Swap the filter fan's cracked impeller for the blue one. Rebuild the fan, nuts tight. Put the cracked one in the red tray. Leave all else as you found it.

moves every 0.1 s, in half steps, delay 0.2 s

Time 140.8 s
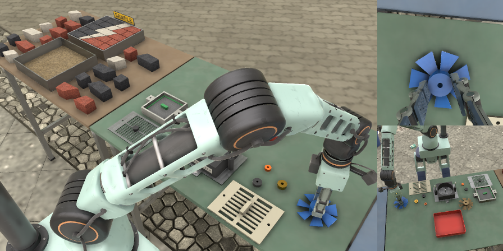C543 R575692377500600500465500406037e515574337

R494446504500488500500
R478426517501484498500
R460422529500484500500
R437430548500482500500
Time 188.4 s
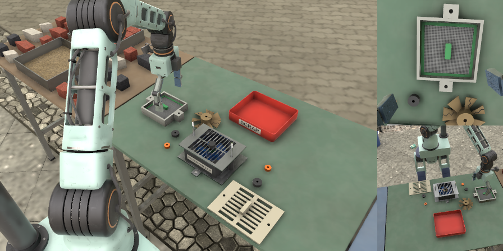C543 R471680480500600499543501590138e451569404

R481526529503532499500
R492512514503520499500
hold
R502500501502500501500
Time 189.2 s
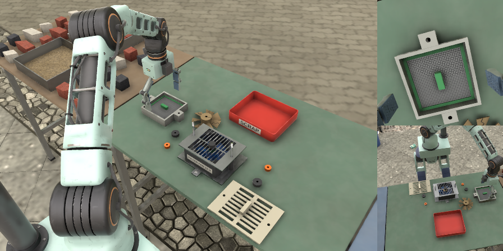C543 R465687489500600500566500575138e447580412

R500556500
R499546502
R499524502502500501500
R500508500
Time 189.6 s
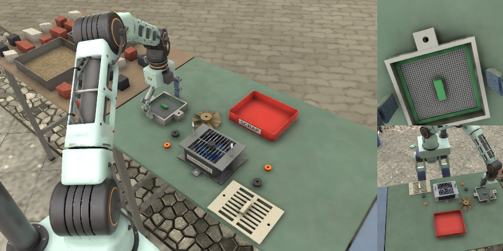C543 R465697489500600500566500575138e447583415

hold
R500500500500500500477
R500500500
hold
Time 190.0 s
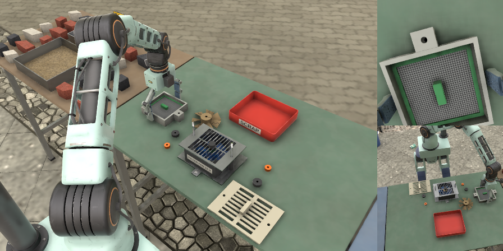C543 R465699489500600500566500575138e447585416

hold
hold
hold
hold
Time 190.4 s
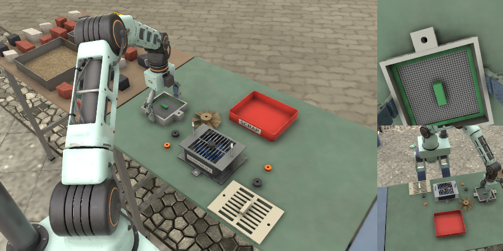C543 R465699489500600500566500575123e447585416

hold
R500474500
R500442500
R502412494
R508400486
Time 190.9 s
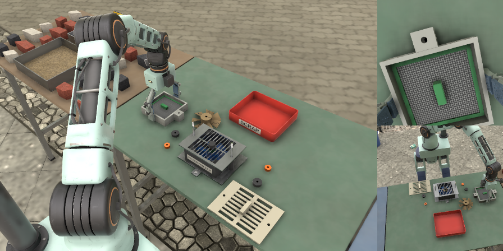C543 R465698489500600500566500575123e447584415

R522404468
R537418448
R550434426
R561444410
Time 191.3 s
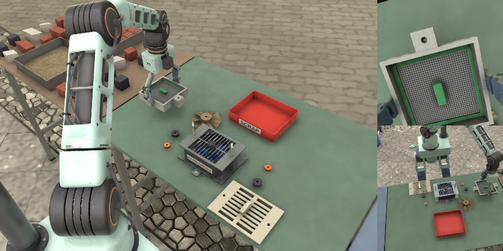C543 R468678485500600501566499576123e447573407

R567456402
R570468399
R571480397
R572488394
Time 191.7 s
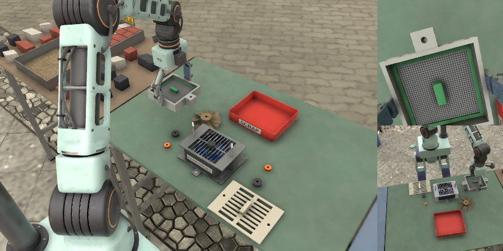C543 R480666467500600501566499576123e451559392

R572494394
R568498398
R561504410
R550514426
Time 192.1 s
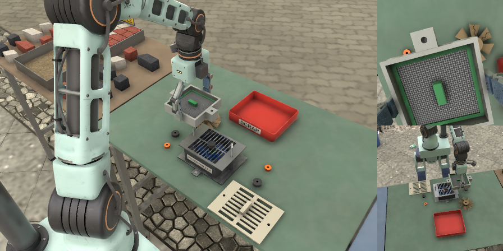C543 R495663444500600501565499576123e455551378

R532522455
R516528476
R506518492
hold
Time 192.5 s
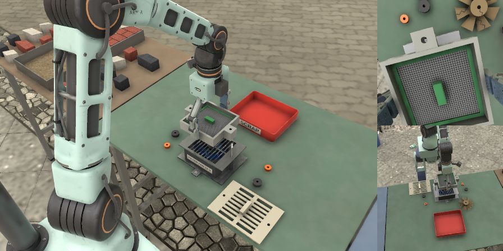C543 R506666428499600501565500576123e458549372

R500498500
hold
hold
R502504501504498500500
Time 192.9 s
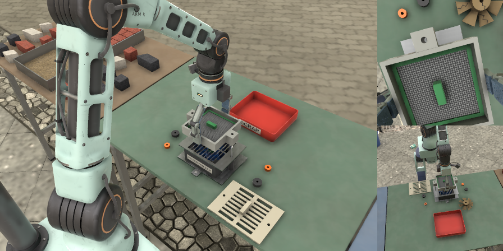C543 R506668427500600500565500576123e459549373

R501508503507498499500
R500510500505500498500
R498510499
R500498500
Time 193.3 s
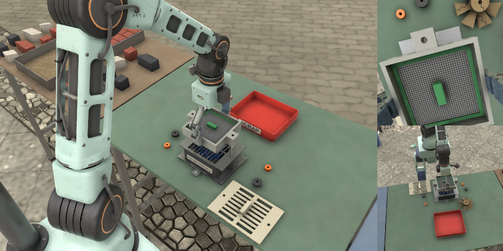C543 R507669428501600503565497576123e459549372

hold
R500496500
hold
hold
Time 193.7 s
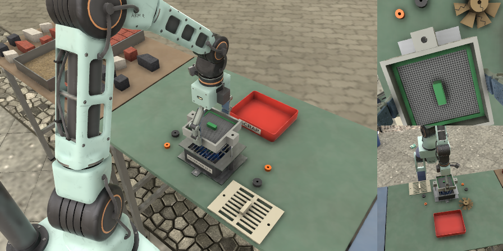C543 R507669427501600504565497576123e459549372

hold
R502500501
R501502503
hold
R497500501
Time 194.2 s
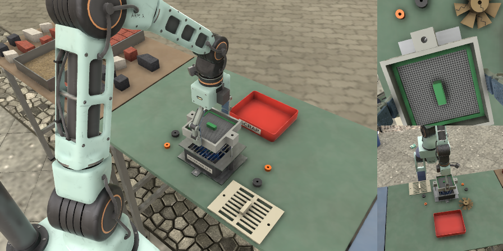C543 R507670428501600504565497576123e459549372

R496500498
R497500497
R500500496
R503498497
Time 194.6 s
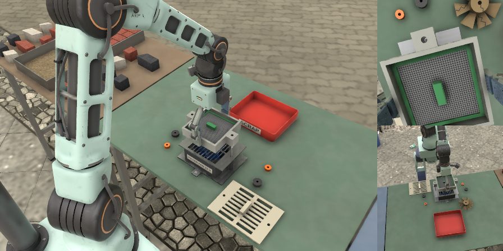C543 R506670428501600504565496576123e459549372

hold
R504498502
R503500503
R500500504
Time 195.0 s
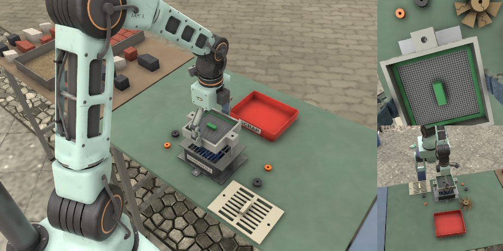C543 R507670427501600504565497576123e459549372

hold
R498500499
hold
hold
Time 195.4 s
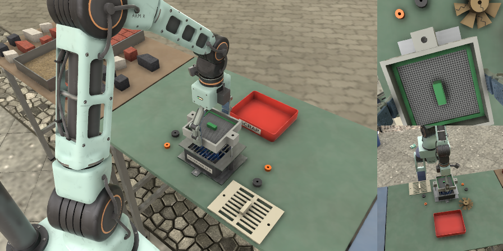C543 R507670428501600504565497576123e459549372

hold
R500502500
R500506500
R500510500
R500514500
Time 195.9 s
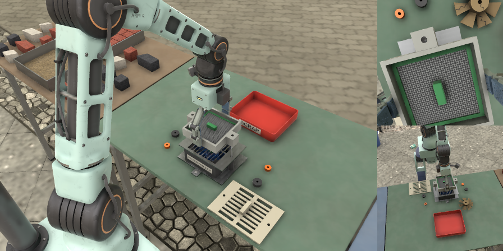C543 R507670427501600503565497576123e459549372

R500516500
R500494500
hold
R501494498500500500500
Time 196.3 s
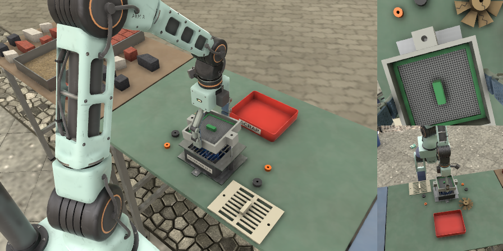C543 R507672428502600503565497576124e459549374

hold
hold
hold
R500502500
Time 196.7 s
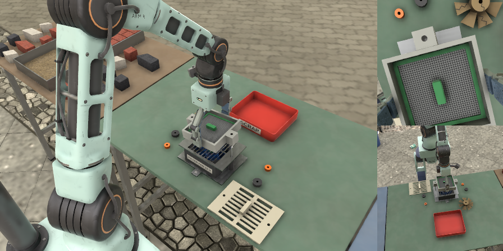C543 R507671428501600503565497576123e459549373

R500506500
R500510500
R500510500502500501500
R500498500500500500500
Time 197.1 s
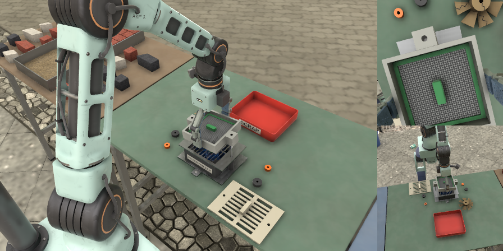C543 R507672428501600503565497576123e459549373

hold
R502494501500500500500
hold
hold
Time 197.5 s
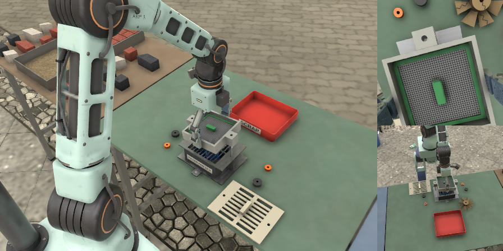C543 R506672428502600503565497576123e459549373

hold
R500500500
R500504500
R500508500
R502512501502498501500
R502498501500500500500
hold
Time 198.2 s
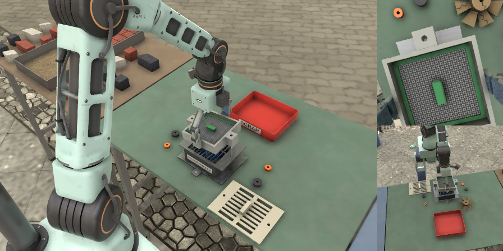C543 R506672427501600504565497576123e459549373

hold
hold
hold
hold
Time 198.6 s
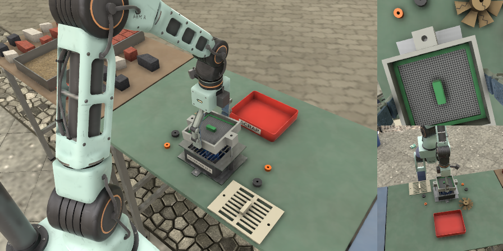C543 R507672427501600503565497576123e459549373

R498500504500498500500
R498502506
R497502503
R496502498
R500500496
R502500496
R505498498
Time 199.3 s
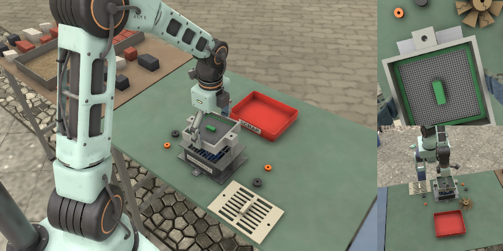C543 R506672427501600504565497576123e459549373

R508498501
R507498503
R506498507
R501498507
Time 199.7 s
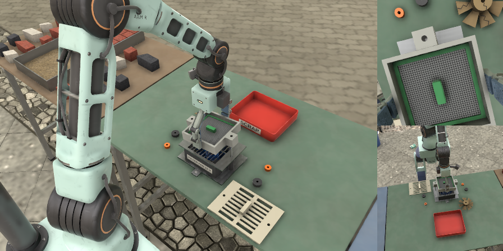C543 R506672427500600503565498576123e460550374

R500498506
R501498503
R502498501
hold
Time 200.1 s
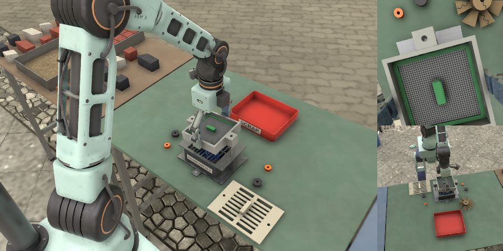C543 R506672427501600503565497576123e460550374

hold
R502500501
R502506501
R500510500
R502512501
R502514501
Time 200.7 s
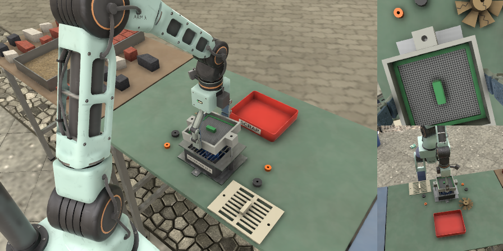C543 R506673427501600504565497576123e460550374

R500498500500500500500
hold
R499494502499500497500
hold
